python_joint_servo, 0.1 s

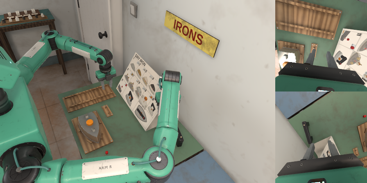R joints 94 28 -80 77 -89 102 -21, 688 -160 206, 0 0 -100, -94 33 0, 47. L joints 99 49 -96 110 95 -89 -31, 548 231 139, 0 1 -100, 100 -2 0, 39. Torso joints 582. Base. Camera 201 -642 936, 41 62 -67, 85 -52 4
right.servo_j([1.634, 0.490, -1.404, 1.341, -1.560, 1.776, -0.373])
right.gripper.move(0.047)
left.servo_j([1.725, 0.863, -1.675, 1.923, 1.659, -1.550, -0.535])
left.gripper.move(0.039)
torso.move(0.582)
base.move(0.000, 0.000, 0.000)

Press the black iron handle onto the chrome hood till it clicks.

right.servo_j([1.630, 0.465, -1.420, 1.167, -1.599, 1.752, -0.521])
